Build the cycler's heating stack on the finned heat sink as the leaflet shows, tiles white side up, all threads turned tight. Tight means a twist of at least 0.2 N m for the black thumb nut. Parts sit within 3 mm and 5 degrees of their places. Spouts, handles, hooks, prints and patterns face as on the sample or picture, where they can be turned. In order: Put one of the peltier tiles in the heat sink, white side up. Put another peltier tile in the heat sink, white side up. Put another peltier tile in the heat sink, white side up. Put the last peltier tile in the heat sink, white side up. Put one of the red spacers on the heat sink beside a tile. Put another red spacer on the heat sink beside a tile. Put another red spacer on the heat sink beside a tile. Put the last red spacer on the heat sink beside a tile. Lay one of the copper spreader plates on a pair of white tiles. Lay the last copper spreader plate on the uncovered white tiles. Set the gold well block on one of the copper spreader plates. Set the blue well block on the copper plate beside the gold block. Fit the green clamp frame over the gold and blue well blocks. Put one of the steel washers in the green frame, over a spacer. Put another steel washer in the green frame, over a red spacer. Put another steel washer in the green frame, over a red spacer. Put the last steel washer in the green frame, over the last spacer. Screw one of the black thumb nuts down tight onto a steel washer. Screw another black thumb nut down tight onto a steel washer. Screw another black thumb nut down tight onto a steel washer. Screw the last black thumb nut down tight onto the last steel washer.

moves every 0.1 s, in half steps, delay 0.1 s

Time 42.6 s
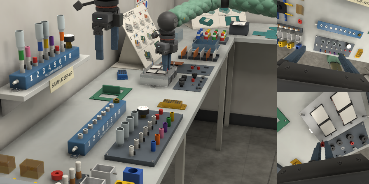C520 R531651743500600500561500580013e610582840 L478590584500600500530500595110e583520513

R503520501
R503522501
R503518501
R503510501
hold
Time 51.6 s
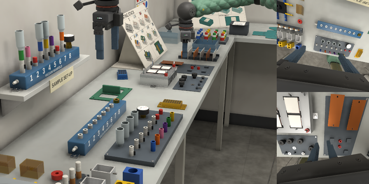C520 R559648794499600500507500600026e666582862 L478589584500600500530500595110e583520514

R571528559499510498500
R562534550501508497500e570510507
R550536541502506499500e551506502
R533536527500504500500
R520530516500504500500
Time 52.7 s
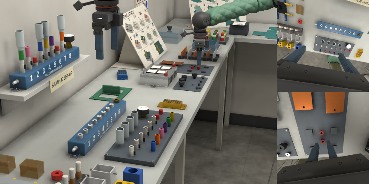C520 R575662807500600500514500599026e687586864 L478590585500600500530500595110e583520514

R500506500
R500514500
R500522500
R501526502
R503520501
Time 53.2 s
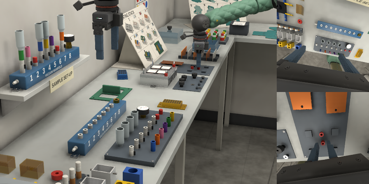C520 R575667808500600500514500599026e686587864 L478590585500600500530500595110e583520514

R504510498
R502504499
R502500499
hold
R502498499500500500482
hold
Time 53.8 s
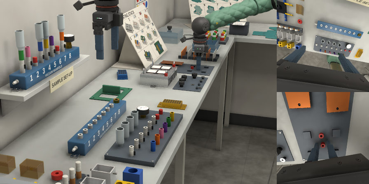C520 R575668807500600500514500599026e685587864 L478590585500600500530500595110e583520514

hold
hold
R503494501
R502486499
R499476498500500500504
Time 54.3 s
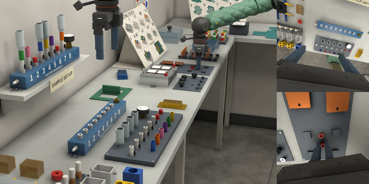C520 R575667807500600500514500599013e686587864 L478590585500600500530500595110e583520514

R482464492500504500500
R460454485500510500500
R437452477500516500500e421484498
R420454471500520500500e405484493
R413458466501520502500e392484486
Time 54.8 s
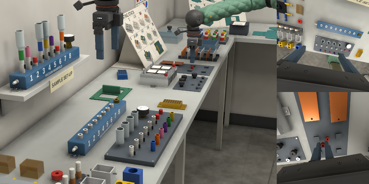C520 R562656803500600500525500597013e672584863 L478589585500600500530500595110e583520514

R413464466501522502500e392486482
R412464468501522502500
R412468468500522500500
R412472468500522500500
R412476468499522503500
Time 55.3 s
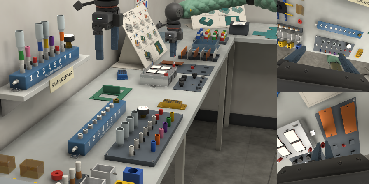C520 R537648794501600500545499589013e645580857 L478590584500600500530500595110e583520514

R417482470499520503500e408494466
R431490474500518500500e417490466
R443496479501514502500
R457502485501510502500
R477508492
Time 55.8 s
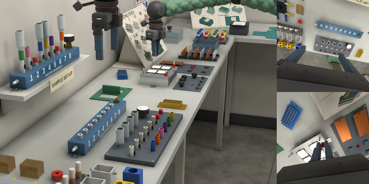C520 R518646787500600500558499581013e627579850 L478590584500600500530500595110e583520513

R495512498498502501500
R503508501
hold
hold
hold
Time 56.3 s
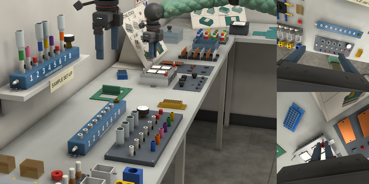C520 R517648787500600500559500581013e626580850 L478590584500600500530500595110e583520513

R501502502
R502508504
R504510503
R503508501
R503510501
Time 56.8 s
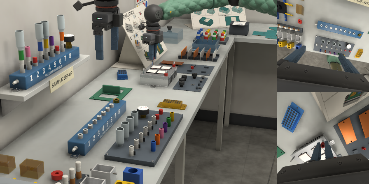C520 R517651787500600500559500581013e626581850 L478590584500600500530500595110e583520513

R503514501
R503520501
R503522501
R503518501
R501510502
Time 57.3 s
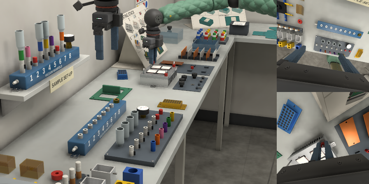C520 R517656787500600500559500581013e626583850 L478590584500600500530500595110e583520513

hold
R503498501
hold
hold
R503498501500502500510
R503498501500502500508
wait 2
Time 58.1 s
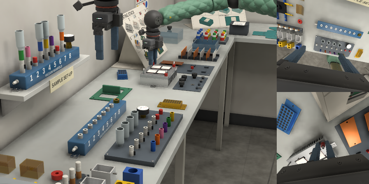C520 R517657787500600500559500580021e626584849 L478590584500600500530500595110e583520513

hold
R504486503
R504474503
R506462503
R515458506500498500505
R539464517500496500500
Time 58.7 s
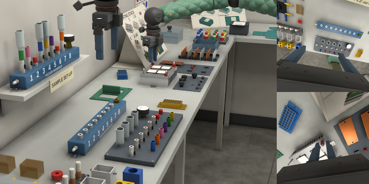C520 R518651787500600500559500581021e628581850 L478590584500600500530500595110e583520513

R566476530500494500500e551488522
R586488540500492500500
R594498542500492500500
R594508542500490500500
R593514540500490500500
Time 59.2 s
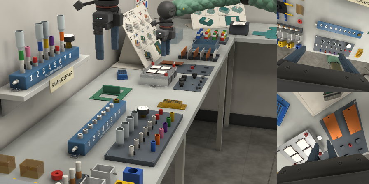C520 R538647796500600500554500584026e650580859 L478589584500600500530500595110e583520513

R590518540500492500500
R588522541499492498500
R582528537499492498500e575510512
R569532531500494500500e557504505
R554534523500496500500e544510506
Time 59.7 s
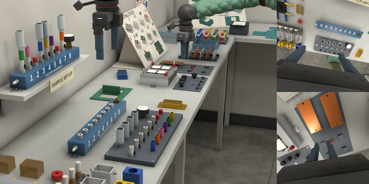C520 R561654806500600500547500588026e675583863 L478589584500600500530500595110e583520514

R535532515
R520524507500498500500
R509518504
hold
hold
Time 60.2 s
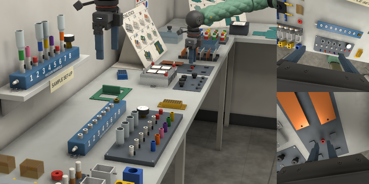C520 R567662809500600500545500589026e680585863 L478590585500600500530500595110e583520514

hold
hold
R502506499
R502516499
R502524499
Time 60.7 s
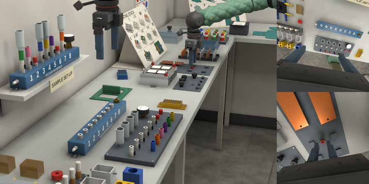C520 R567663809500600500545500589026e680586863 L478590585500600500530500595110e583520514

R500526500
R500520500
R503510501
R504502500
hold
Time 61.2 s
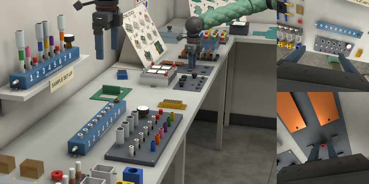C520 R567668809500600500545500589026e679587863 L478590585500600500530500595110e583520514

R502498499
R500498500500500500482
hold
hold
hold
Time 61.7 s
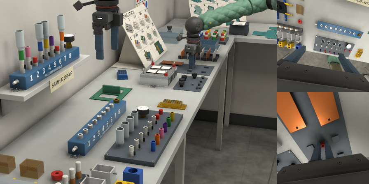C520 R567668809500600500545500589013e679587863 L478590585500600500530500595110e583520514

R503492501
R502480499500500500495
R495462491500498500504
R482446480500496500500
R465440465500492500500e441480496
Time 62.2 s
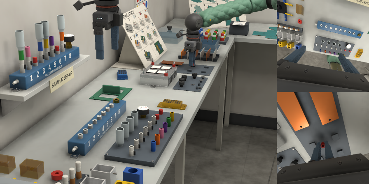C520 R565661807500600500544500590013e677586863 L478589585500600500530500595110e583520514

R449444448500488500500e417480491
R436452437500484500500e398484485
R432462430500484500500e391488480
R430468431500484500500e391486475
R432472430500484500500
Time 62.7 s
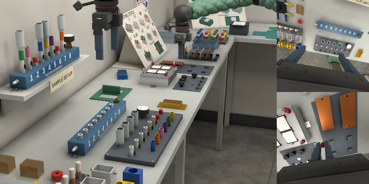C520 R548650791500600500531500595013e653581860 L478590585500600500530500595110e583520514

R430476431500484500500
R430480431500482500500
R430484431499482503500e396492456
R428488430499484503500 Le487492514
R429490432498484501500
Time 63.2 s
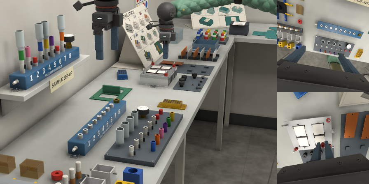C520 R528645771500600500515500599013e626577849 L478590584500600500530500595110e583520514

R429492429500482500500
R435498435501484502500
R439500438499486503500
R450504450498488501500
R463508461500490500500
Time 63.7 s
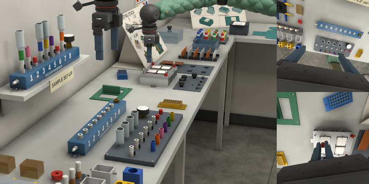C520 R509645754501600500501500600013e605578836 L478590584500600500530500595110e584520514

R475512475501494502500
R490514490
R499510498
hold
hold
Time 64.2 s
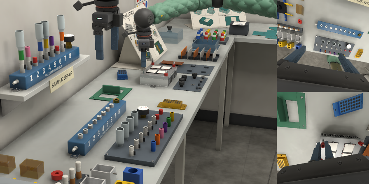C520 R506648750500600500498500600013e601580833 L478590584500600500530500595110e584520514

hold
R504502503
R502506504
R502508504
R503508501
R503510501
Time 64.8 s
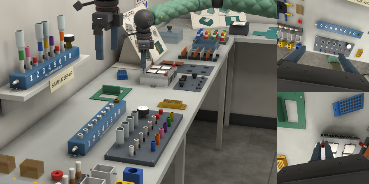C520 R505650750500600500498500600013e601581833 L478590584500600500530500595110e584520514

R503514501
R503522501
R503524501
R503518501
R503508501
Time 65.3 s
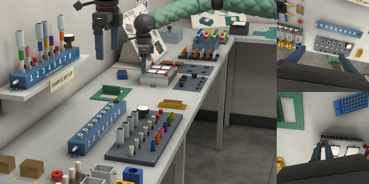C520 R506656750500600500498500600013e600584833 L478590584500600500530500595110e584520514

hold
hold
R503500501500498500510
R501500502500498500508
R502498504
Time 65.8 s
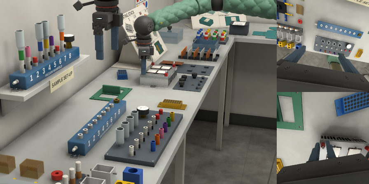C520 R505657750500600501497499600023e600584833 L478590584500600500530500595110e584520514

hold
R503488501
R503476501e492490493
R506462506498502501500e495484496
R510448515498504501500
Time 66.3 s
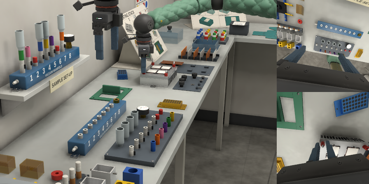C520 R506652751500600500498500600021e601581834 L478590584500600500530500595110e584519514

R521450539500506500540
R533462569500512500540
R546482591499516498540
R550496600499518498500e567500543
R551506602500518500500
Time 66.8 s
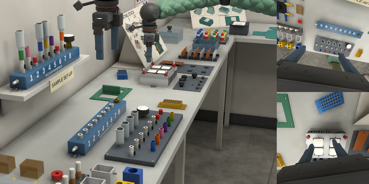C520 R515645770500600500510500600062e617578844 L478590585500600500530500595110e584520514

R549512598500518500500
R548518597500518500500
R547524595500516500500
R546530593502516499500e559514525
R544536585502516499500e554512520 Le483498511
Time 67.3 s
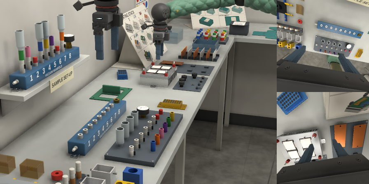C520 R528651796500600500526500597062e639581855 L478590584500600500530500595110e584520514

R536536569500512500500e543514515
R527538554500510500500
R518532533
R509524516
R503514505
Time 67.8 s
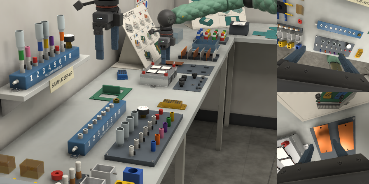C520 R534661809500600500533500594062e648585858 L478590584500600500530500595110e583520514

R503504501500502500500
hold
hold
hold
R503502501
R503510501
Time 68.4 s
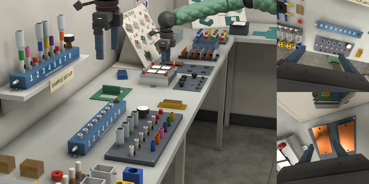C520 R534662809500600500534500594062e649585858 L478590584500600500530500595110e583520514

R503518501
R503522501
R503516501
R503510501
hold
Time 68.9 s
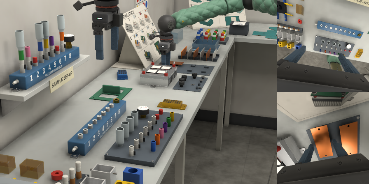C520 R534667809500600500534500594062e648587858 L478590584500600500530500595110e583520514

hold
R503496501501500502478
hold
hold
hold
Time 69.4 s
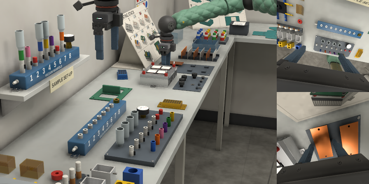C520 R534667809500600500534500594050e648587858 L478590584500600500530500595110e583520514

hold
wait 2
R500486500
R501470497
R500446488
R497426474
